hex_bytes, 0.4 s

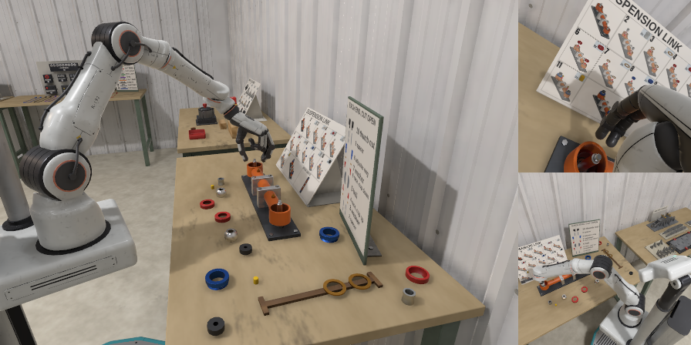R -31 438 1237, 0 100 -1, 100 0 5, 51, tips 22 31 176, 33 103 178, 9 102 178, -14 58 92, -31 55 84. Base. Camera 549, -1 38 93, 100 3 0

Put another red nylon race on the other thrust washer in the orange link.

7FE7FB651800800800A0F8008008008008008008008008008017F980C800800800800800800
